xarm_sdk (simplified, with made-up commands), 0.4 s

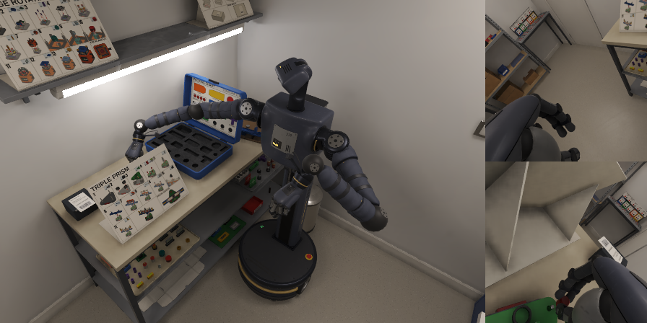R 487 -660 93, 7 3 -100, 91 41 8, 4, tips 14 38 123, 24 54 124, 6 59 125, -10 43 56, -22 42 51. L 437 202 326, 0 0 -100, -94 34 1, 21, tips 15 -29 125, 24 -65 125, 7 -65 125, -10 -41 66, -21 -39 60. Base. Camera 1124 560 1192, -60 -48 -64, -63 77 2
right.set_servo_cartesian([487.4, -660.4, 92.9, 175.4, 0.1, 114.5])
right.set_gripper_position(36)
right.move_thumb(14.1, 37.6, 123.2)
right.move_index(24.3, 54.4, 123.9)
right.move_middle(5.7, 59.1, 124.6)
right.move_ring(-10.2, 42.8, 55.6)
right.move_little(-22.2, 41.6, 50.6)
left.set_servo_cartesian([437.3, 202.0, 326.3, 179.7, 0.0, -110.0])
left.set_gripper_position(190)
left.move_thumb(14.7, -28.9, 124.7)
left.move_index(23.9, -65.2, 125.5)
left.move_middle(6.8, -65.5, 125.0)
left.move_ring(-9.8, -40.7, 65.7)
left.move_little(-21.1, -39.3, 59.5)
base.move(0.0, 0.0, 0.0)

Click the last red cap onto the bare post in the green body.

right.set_servo_cartesian([487.0, -659.9, 81.9, 173.7, -4.9, 108.8])
right.set_gripper_position(0)
right.move_thumb(15.7, 57.3, 115.3)
right.move_index(20.9, 45.9, 119.6)
right.move_middle(5.4, 44.8, 117.3)
right.move_ring(-10.6, 42.2, 56.2)
right.move_little(-21.8, 41.6, 50.5)
left.set_servo_cartesian([437.4, 202.2, 326.1, 179.7, 0.0, -110.0])
left.set_gripper_position(191)
left.move_thumb(14.6, -28.4, 124.9)
left.move_index(24.1, -65.6, 125.8)
left.move_middle(6.8, -65.3, 124.9)
left.move_little(-21.7, -39.4, 59.0)
